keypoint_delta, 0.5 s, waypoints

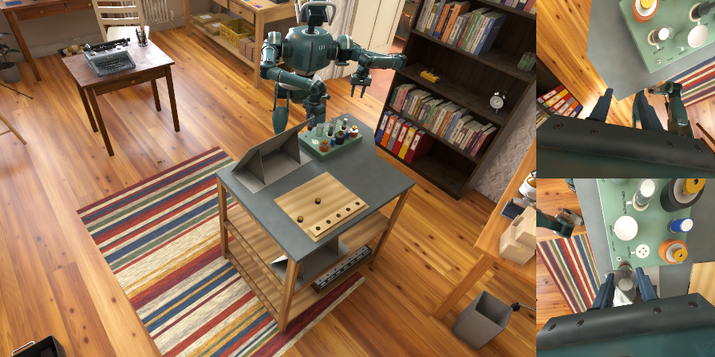R 293 1112 1572, 1 100 1, 69 0 -72, 36. L 571 1066 1789, 1 100 1, -100 1 8, 44. Base. Camera 1282, 4 70 71, 100 -5 0

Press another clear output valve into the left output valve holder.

R539527469532500507468500491 L499500500500501499500501500 B500500500
